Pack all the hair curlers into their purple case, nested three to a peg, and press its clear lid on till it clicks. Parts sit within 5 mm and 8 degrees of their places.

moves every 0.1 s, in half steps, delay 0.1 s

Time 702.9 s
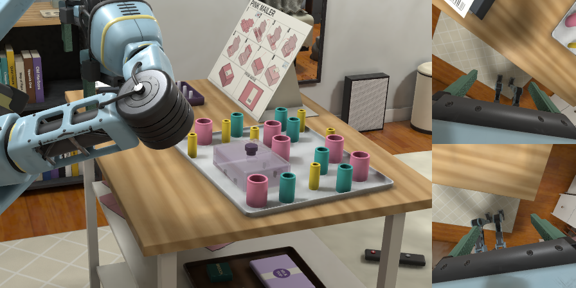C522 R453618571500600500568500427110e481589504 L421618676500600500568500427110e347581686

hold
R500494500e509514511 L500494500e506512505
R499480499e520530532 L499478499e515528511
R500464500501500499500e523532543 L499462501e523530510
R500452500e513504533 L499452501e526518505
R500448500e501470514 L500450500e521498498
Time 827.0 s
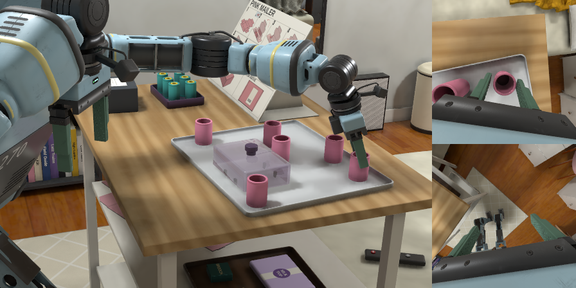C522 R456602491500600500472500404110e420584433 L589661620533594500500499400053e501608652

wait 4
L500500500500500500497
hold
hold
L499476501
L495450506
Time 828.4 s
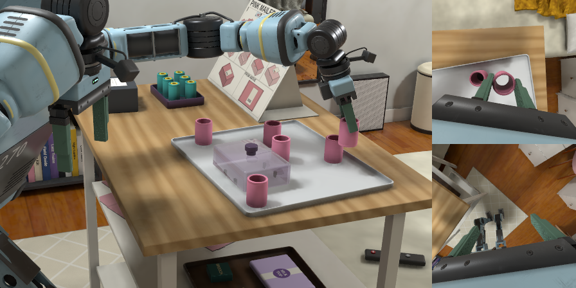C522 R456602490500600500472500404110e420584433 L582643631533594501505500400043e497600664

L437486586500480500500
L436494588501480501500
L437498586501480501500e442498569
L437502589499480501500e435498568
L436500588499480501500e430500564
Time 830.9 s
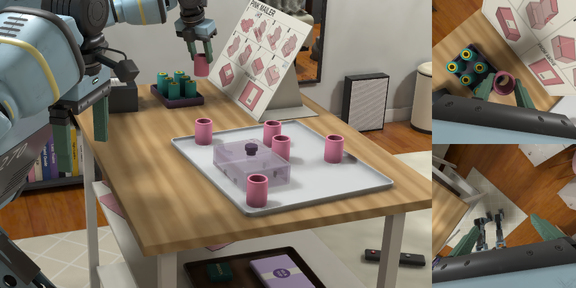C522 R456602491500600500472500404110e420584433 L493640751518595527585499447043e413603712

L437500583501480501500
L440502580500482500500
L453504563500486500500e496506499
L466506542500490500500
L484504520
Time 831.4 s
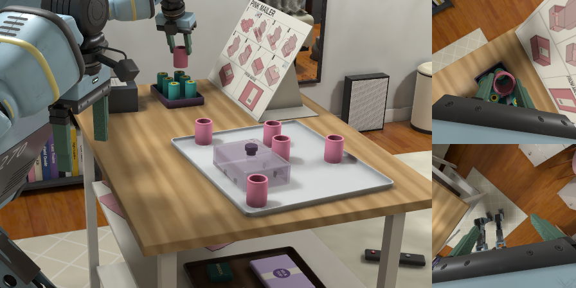C522 R456602491500600500472500404110e420584433 L478640772513595530592499461043e409602711

L495502506
L500500500
hold
hold
L503510500
L506520500
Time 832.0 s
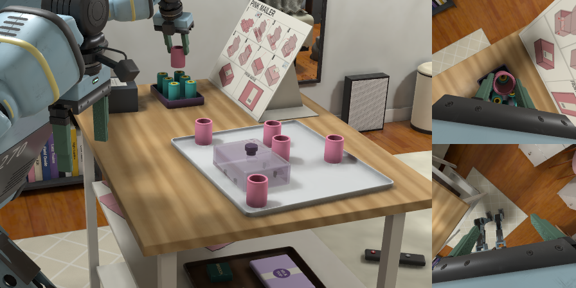C522 R456602491500600500472500404110e420584433 L477641773513595530592499462043e409603711

L504526501
L501530501
L500538500
L500544500
L500548500
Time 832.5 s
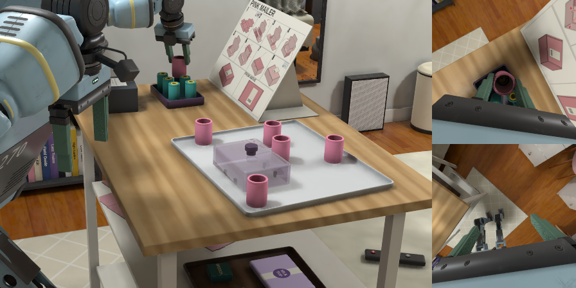C522 R456602491500600500472500404110e420584433 L477650773513595530592499462043e409604711

L500548500
L500540500
L499526501
L499512501
L500504500
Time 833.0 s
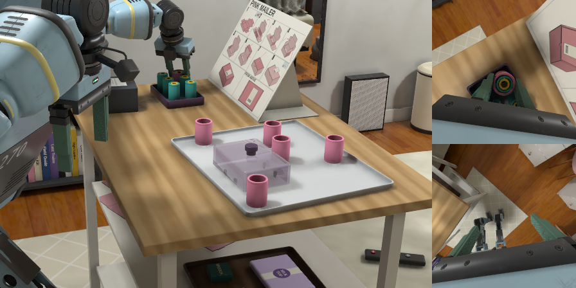C522 R456602491500600500472500404110e420584433 L477660774513595530592499462043e408606711

hold
hold
L500500500500500500513
L500498500
hold
hold
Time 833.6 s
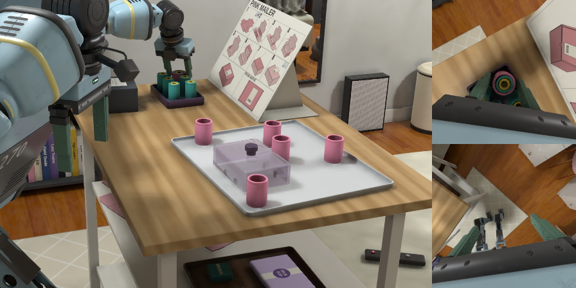C522 R456602491500600500472500404110e420584433 L477660773513595530592499462056e408606711

L500486500e500504500
L500464500
L507442493500502500504
L515426481501506501500
L531438461500510503500
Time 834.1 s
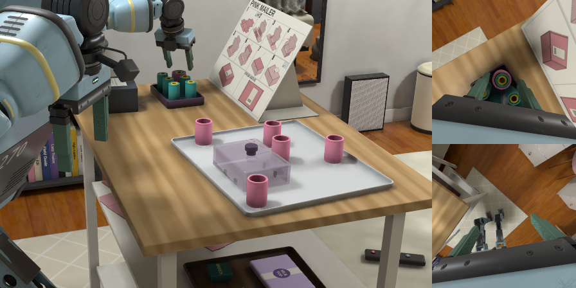C522 R456602491500600500472500404110e420584433 L478650772513594530592499461060e408605711

L553468434499514501500
L567492418497516503500e520504502
L572500414497518503500
L572500416497518503500
L572500414497518503500
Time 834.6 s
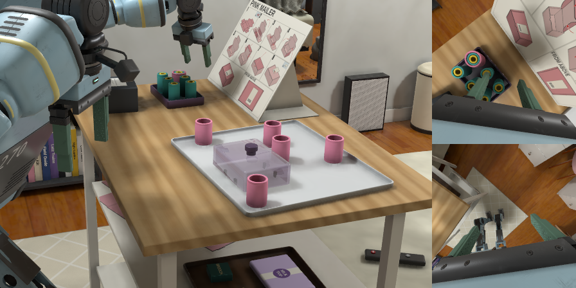C522 R456602491500600500472500404110e420584433 L494644753515595527585501448060e413603712

L570500412499518501500
L569502414499518501500
L570502415497516503500e555502499
L572500414497516503500e562506497
L572500414497518503500
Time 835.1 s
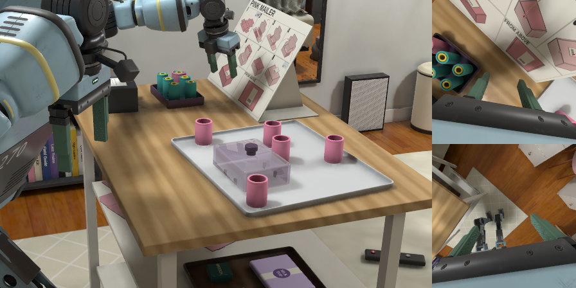C522 R456602491500600500472500404110e420584433 L513644728517596522576502435060e426602712

L569500414497518503500
L569502414496518502500
L570500412497518500500
L572500414499518501500
L570500415497518503500
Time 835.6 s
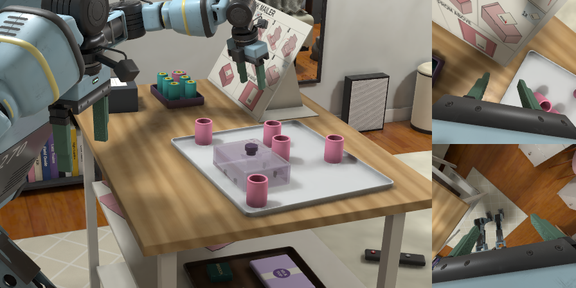C522 R456602491500600500472500404110e420584433 L532644704518597517563502422060e445601709

L569500414497518503500
L569500414499518501500
L569502414499518501500
L567502415497518503500
L569500414497518503500e576492445
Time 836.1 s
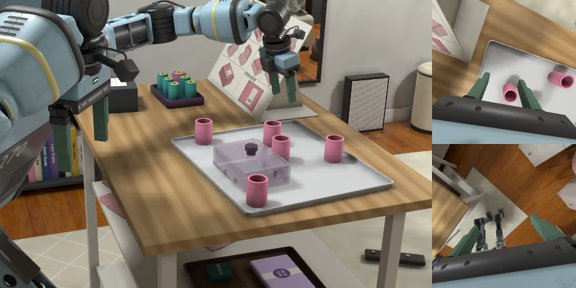C522 R456602491500600500472500404110e420584433 L549645682518598513550502414060e467601699

L569500414499516501500e568490441
L567498412499518501500e571490432
L567500412499518501500
L567504415497518500500
L566512417496518502500
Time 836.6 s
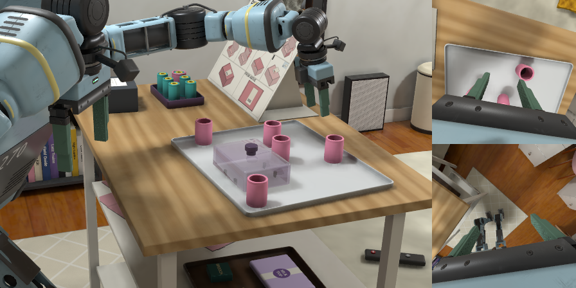C522 R456602491500600500472500404110e420584433 L570645656517598508533501406060e487599680

L550522437499512501500
L521538471500506500500
L504538496
hold
hold
